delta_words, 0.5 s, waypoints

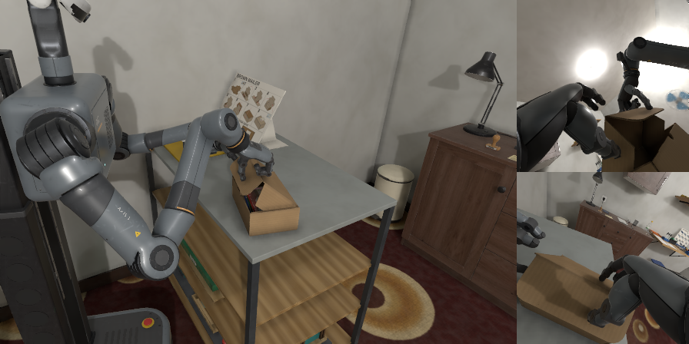R 16 469 888, 0 98 20, 97 -5 25, 39, tips 17 8 124, 27 83 125, 6 44 75, -13 40 67. L -33 466 1038, 63 28 -72, -13 96 25, 80, tips 17 2 124, 28 -94 125, 6 -94 125, -13 -40 67. Base. Camera 1447, 2 46 89, 100 -5 0

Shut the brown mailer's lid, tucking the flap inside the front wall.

R right 2 down 12 tipaway 5 tipright 12 close 24t500509499i499490499m500500495r500500496 L left 14 up 12 away 46 tipaway 0 open 1t500500500i500499500m500499500r500500500 B500500500
